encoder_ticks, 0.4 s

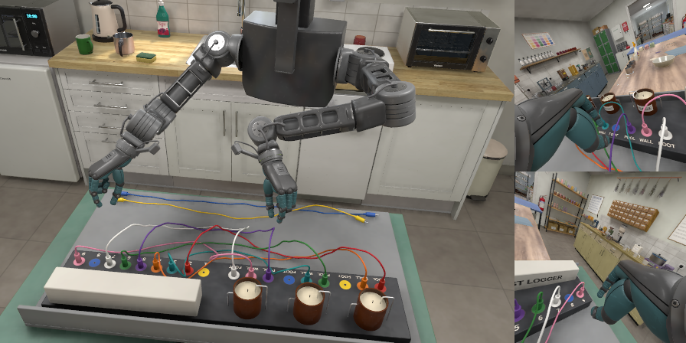R joints 42 32 -27 93 6 -85 62, 689 -331 179, 29 0 -96, 74 -63 22, 10, tips 15 29 124, 16 65 126, 7 43 74, -10 40 66. L joints 98 24 -106 100 48 -99 130, 603 110 181, 31 6 -95, -61 -75 -24, 10, tips 15 -29 125, 15 -64 126, 6 -44 74, -10 -40 66. Torso joints 492. Base. Camera 1387 269 899, -78 -21 -59, -28 96 3
2530,2408,1745,3111,2119,1077,2753,10,15,29,124,16,65,126,7,43,74,-10,40,66,3165,2316,838,3184,2596,920,3529,10,15,-29,125,15,-64,126,6,-44,74,-10,-40,66,492,0,0,2048

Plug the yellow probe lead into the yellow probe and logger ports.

2484,2509,1710,3221,2149,1046,2647,10,15,30,124,15,65,126,7,43,74,-10,40,65,3213,2411,768,3365,2576,889,3412,10,15,-30,125,15,-63,125,6,-44,73,-10,-40,66,492,0,0,2048
